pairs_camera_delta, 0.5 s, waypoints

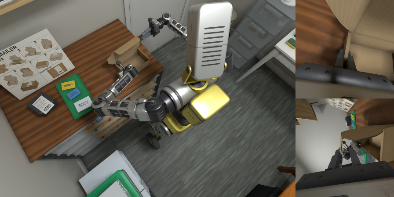R -30 -420 1070, -75 64 -16, 3 28 96, 30. L -194 -199 1153, -48 -19 86, 73 -63 27, 9. Base. Camera 1921, 5 -35 -94

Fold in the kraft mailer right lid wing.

R: position x=+17 y=-31 z=+8 rotation rx=+28.1 ry=+2.9 rz=+1.7 grip=-30 | L: position x=+0 y=+1 z=+2 rotation rx=+0.0 ry=+0.1 rz=-0.1 grip=-9 | base forward=+0 left=+0 turn_left=+0.0
